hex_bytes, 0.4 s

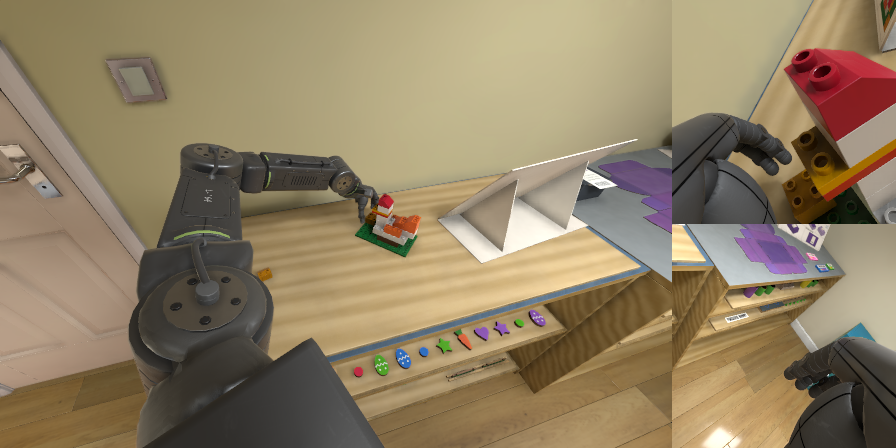R 569 234 -110, 0 100 0, 82 0 58, 81, tips 13 -10 103, 18 89 104, 3 90 105, -11 90 102, -24 88 86. L 97 512 616, 18 98 -11, -54 1 -84, 62, tips 12 -2 105, 20 -77 105, 6 -77 105, -8 -34 53, -18 -33 48. Base. Head 55 42. Camera 571, 0 67 74, 100 0 0

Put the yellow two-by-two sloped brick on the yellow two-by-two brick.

8017FB7FD800800800000800800800800800800800800800800800800800800800694C6F6A179F8099A135180080080080080080080080080080180381B7FB80280C800800800800800
